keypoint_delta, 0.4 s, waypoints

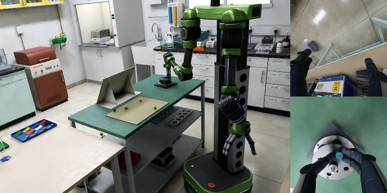R 168 756 2370, 0 100 1, -4 1 -100, 15, tips 0 -17 145, 12 16 146, -12 15 146. L 385 721 984, -12 93 -35, 97 19 16, 126, tips 0 75 145, 12 -74 147, -12 -74 147. Base. Camera 848, -4 37 93, 100 9 0

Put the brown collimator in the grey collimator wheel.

R500491499499500505499500496t500499500i500502500m500503500 L500500500500500500500500500 B500500500
